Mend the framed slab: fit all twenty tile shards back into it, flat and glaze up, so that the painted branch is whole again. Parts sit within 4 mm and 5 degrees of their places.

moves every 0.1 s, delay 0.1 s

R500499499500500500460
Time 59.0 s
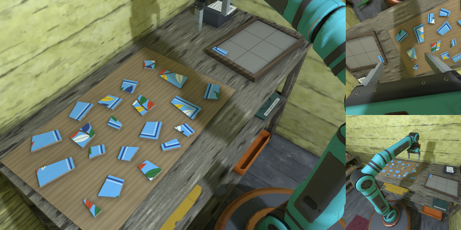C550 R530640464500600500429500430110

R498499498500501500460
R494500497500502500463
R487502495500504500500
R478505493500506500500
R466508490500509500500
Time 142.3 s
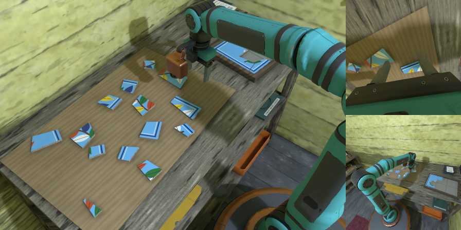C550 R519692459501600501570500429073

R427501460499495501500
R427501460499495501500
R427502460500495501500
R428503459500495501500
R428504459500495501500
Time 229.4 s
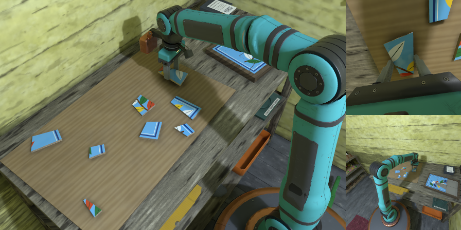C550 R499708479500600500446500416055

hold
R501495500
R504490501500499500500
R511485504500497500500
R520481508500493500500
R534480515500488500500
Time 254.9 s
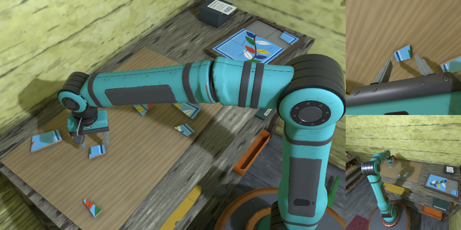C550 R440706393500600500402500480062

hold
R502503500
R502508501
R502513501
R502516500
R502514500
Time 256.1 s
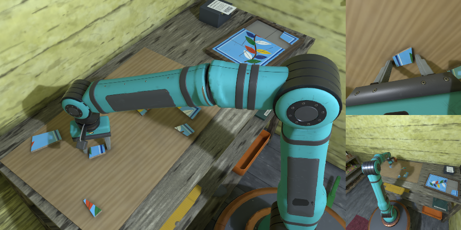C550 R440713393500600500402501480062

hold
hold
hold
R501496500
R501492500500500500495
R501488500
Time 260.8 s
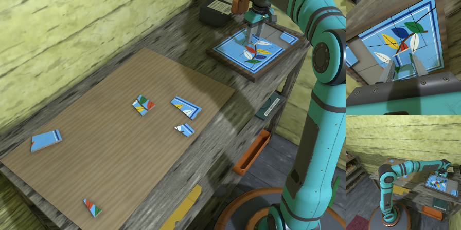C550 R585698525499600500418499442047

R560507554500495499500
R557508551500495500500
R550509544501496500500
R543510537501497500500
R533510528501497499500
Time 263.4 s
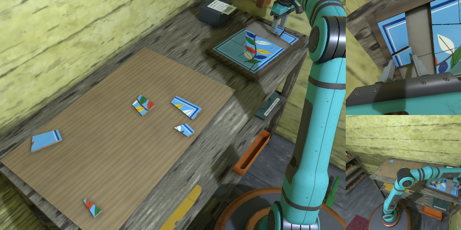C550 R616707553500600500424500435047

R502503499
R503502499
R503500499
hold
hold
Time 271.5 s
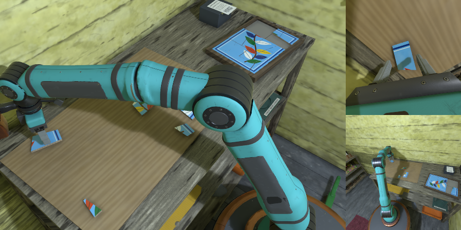C550 R397707403500600500544500410067

R501514500
R502510500
hold
hold
hold
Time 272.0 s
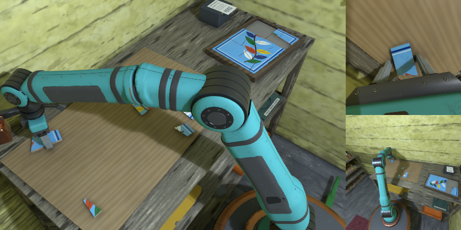C550 R397712403500600500544500410067

R501498500500500500481
hold
hold
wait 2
R501494500500500501495
R501490499
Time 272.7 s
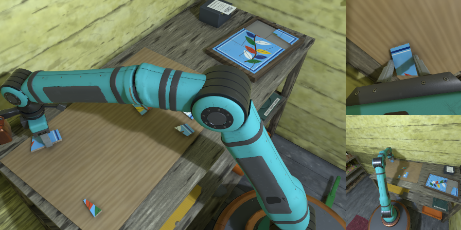C550 R397712403500600500544500410052

R501485500
R501484500500500500500
R501487500
hold
hold
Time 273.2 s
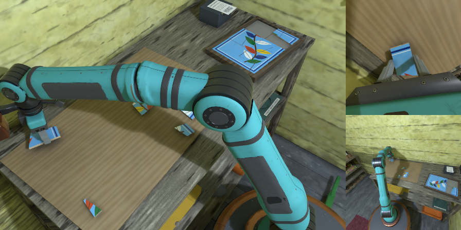C550 R397708403500600500544500410052

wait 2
R503495501
R506491503500501500500
R515487508500502500500
R524485514500504500500
R538485521500506500500
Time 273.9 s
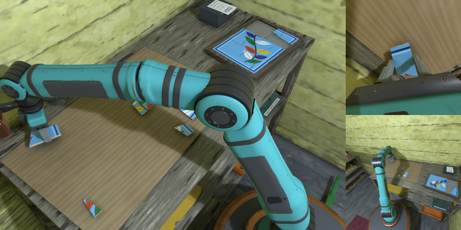C550 R399706404500600500543500410052

R549485528500508500500
R560485534500510500500
R566487538500511500500
R571489541500512500500
R573490542500513500500
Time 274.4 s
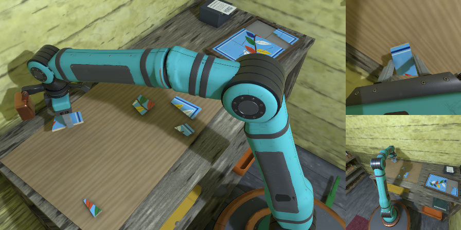C550 R418700416500600500532500405052

R574491542500513500500
R574492542501513500500
R574494543501512499500
R574494543501512499500
R574495543500512499500
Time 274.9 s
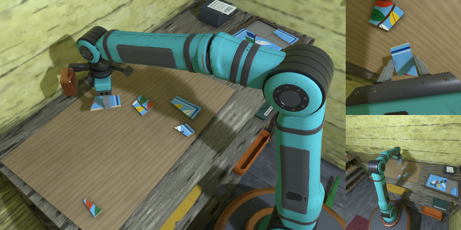C550 R448698434499600500514500401052

R574495543500513500500
R574496543500513500500
R574496542501512499500
R574497542501512499500
R574497543501512499500
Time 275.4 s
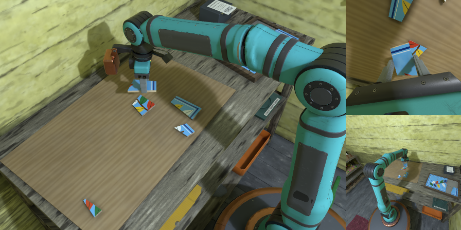C550 R478696452499600499496499400052

R574498543500513499500
R574498543500513499500
R574498543501512499500
R574498543501512499500
R574498543501512500500
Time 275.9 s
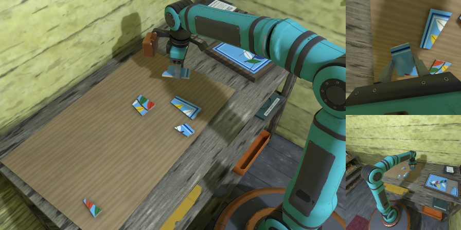C550 R509696470500600499478499402052

R574499543500513500500
R574500543500513499500
R574501543501513499500
R573501543501512499500
R574501543501512499500
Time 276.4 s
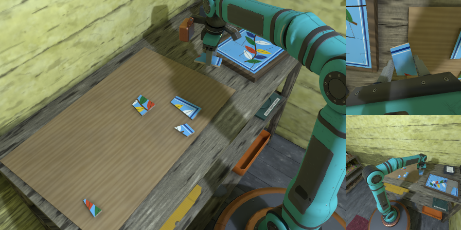C550 R542696490499600499459499409052

R574501543501512499500
R574502543500512499500
R573503543500512499500
R573503543500513499500
R573504543501513499500
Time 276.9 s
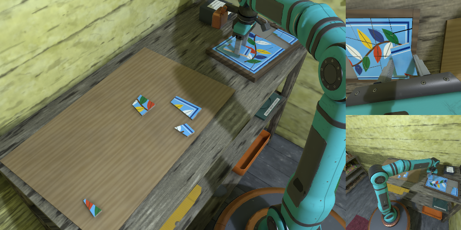C550 R569697506499600499445499417052

R573505542501512499500
R571507541501512499500
R567508539500511499500
R560509535500510499500
R551510530500508499500
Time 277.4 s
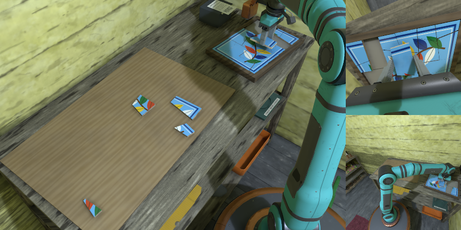C550 R599700524499600500431499428052

R539510523501506499500
R528509516501505499500
R517508509
R508505504
R503502501
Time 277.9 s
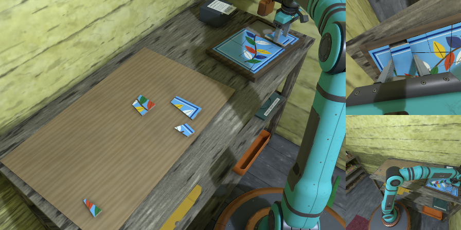C550 R615705534500600500424500435052

R501500500
hold
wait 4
R499499498
hold
R499498497
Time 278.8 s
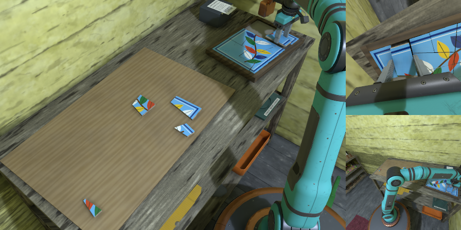C550 R615706534500600500424500435052

R499498498
hold
hold
hold
R500500499
R500502499
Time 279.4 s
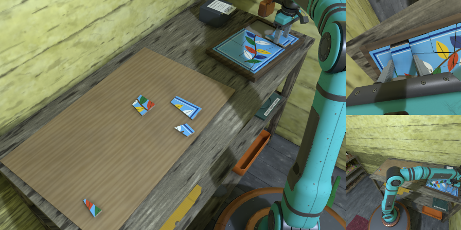C550 R615706534500600500424500435052

R501504498
R501505498
R502504497
R502503497
R502501497
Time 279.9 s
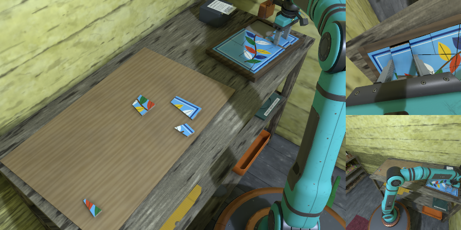C550 R615708533500600500424500435052

R502500497
hold
hold
hold
R500499498500500500510
R500499498500500500506
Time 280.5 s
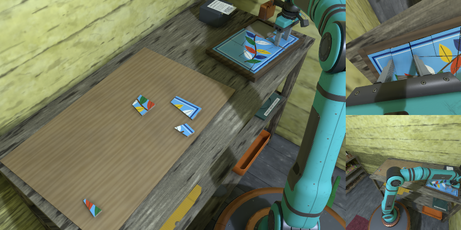C550 R616709533500600500424500435052

hold
R500498499
R500497499
R500492499
R500486499
R500481499
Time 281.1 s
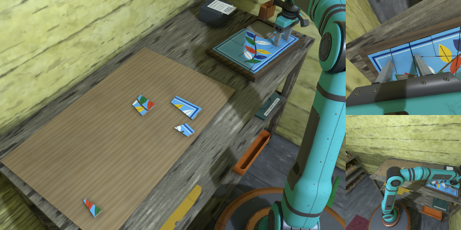C550 R616709533500600500424500435058

R500480499
R500485499
hold
hold
hold
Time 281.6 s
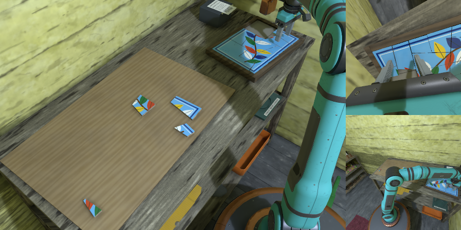C550 R616703533500600500424500435058

hold
R498495497500500500475
R495492494
R489489486
R481487478
R470486467500499500500
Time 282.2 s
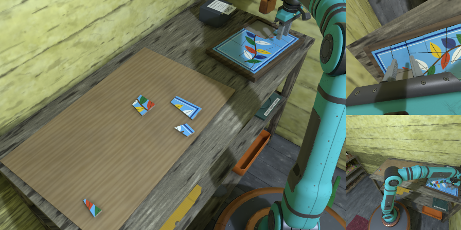C550 R613700529500600500424500435033

R461486458
R453488448
R448489443500499501500
R445490439500498501500
R443492438
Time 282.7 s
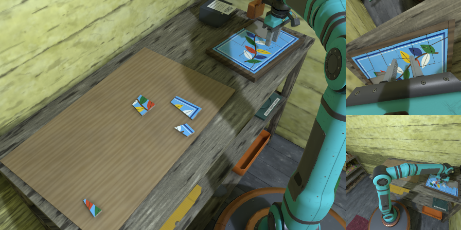C550 R596696512500600500425500434033

R443493437
R442494437500499500500
R442495436
R442495436500499501500
R442496436499498501500
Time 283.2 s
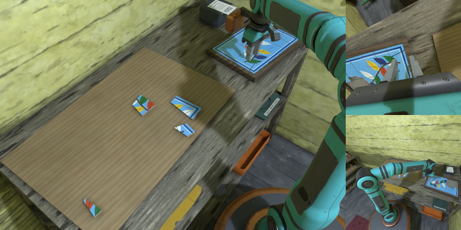C550 R573694486501600501426501432033

R442496437
R442497437
R442497437500499501500
R442498437
R442498437500498501500
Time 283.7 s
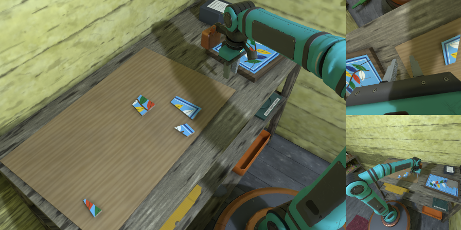C550 R549693460501600500428501431033

R442499437
R442499437
R441499437499499501500
R441499437
R441500437499498501500
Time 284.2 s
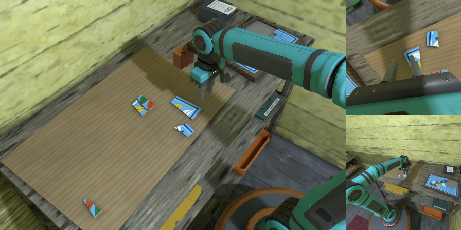C550 R525693434501600501429501429033

R442501437
R442501437
R442502437499499501500
R441502437
R441503437499498501500
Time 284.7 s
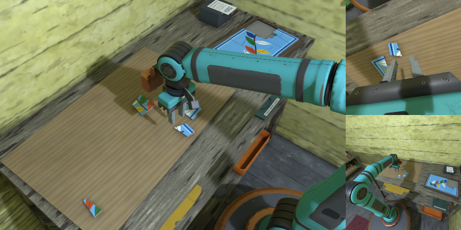C550 R501693407501600501431501428033

R441503436
R441504436
R441504436499499501500
R441505437
R442506437499498500500
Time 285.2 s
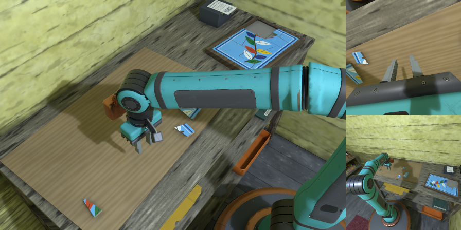C550 R477695381500600501432501427033

R442507438
R443509440
R446511443499499501500
R452513449
R459513456499499501500
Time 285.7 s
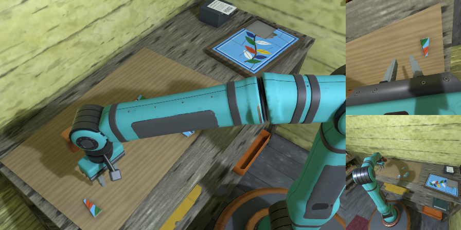C550 R454699356501600500433501425033

R469513467
R478512476
R488511486
R495507493
R499504498
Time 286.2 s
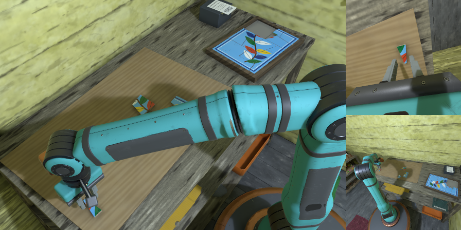C550 R443705345500600500434500425033

hold
hold
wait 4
R502499501
hold
hold
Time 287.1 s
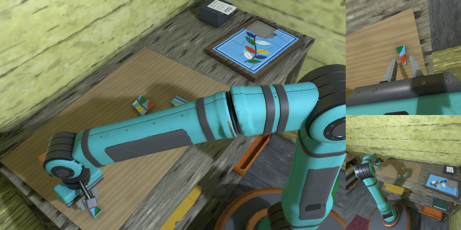C550 R443706344500600500434500425033

hold
R501498500
hold
R501499500
R502503500
R502508500
R502513500
R502516501
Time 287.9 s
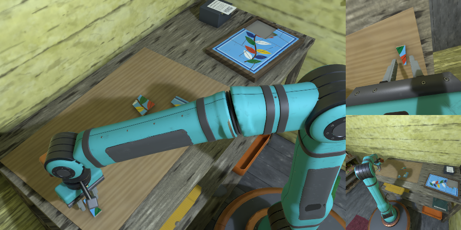C550 R443707345500600500434500425033

R502514501
R501510500
hold
hold
hold
